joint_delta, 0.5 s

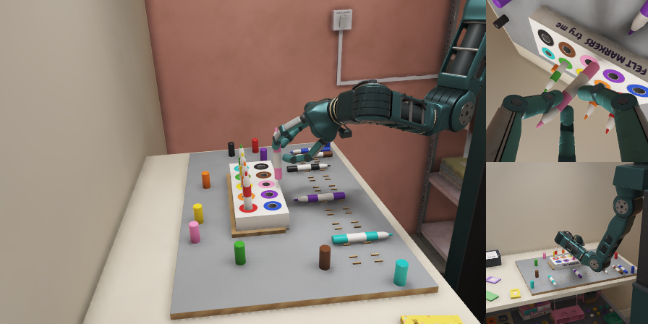R joints -10 18 93 -71 -102 -53, 566 -108 155, 59 -53 -62, 56 81 -17, 20, tips 0 -15 151, 21 12 153, -14 8 154. Torso joints 701. Camera 947 638 498, -32 -85 -41, -93 38 -6

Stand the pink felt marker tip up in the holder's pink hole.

R497529383423572504485t500509495i500500500m514492492
